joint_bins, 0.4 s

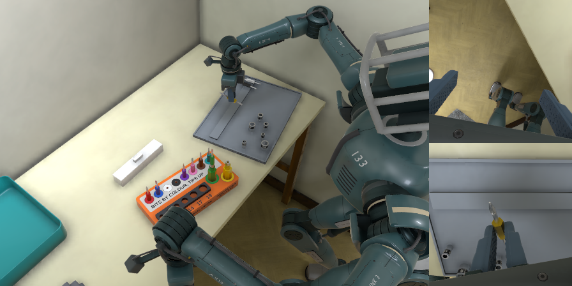R joints 114 63 -120 94 -78 84 32, 456 -380 110, -7 0 -100, -9 -100 1, 13. L joints 121 55 -108 84 107 -100 43, 490 351 251, 0 0 -100, 26 -97 0, 110. Torso joints 271. Base. Camera 384 666 1060, 8 -65 -76, -99 -13 1

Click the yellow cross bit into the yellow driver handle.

139 125 140 197 81 98 214 1 128 128 128 128 128 128 128 255 128 128 128 128
